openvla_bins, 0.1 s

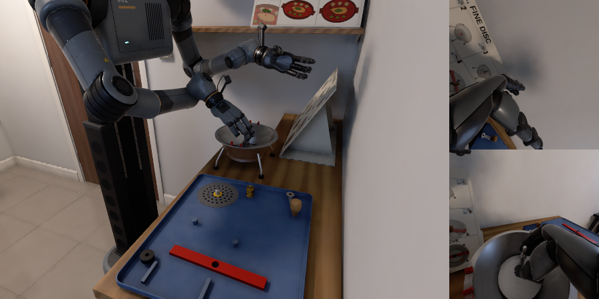R 71 -56 889, 50 70 50, 38 34 -86, 31, tips 17 23 123, 26 70 124, 6 71 125, -13 40 64. L 206 -278 791, 8 29 -95, -91 -36 -19, 96, tips 17 13 122, 29 -106 123, 6 -107 125, -18 -107 121. Base. Camera 467, -1 -89 -45

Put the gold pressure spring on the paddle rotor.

128 128 127 128 128 128 83 128 128 128 128 128 128 128 128 128 128 128 128 128 128 128 128 128 128 255 128 128 128 128 128 128 128 128 128 128 128 128 128 128 128
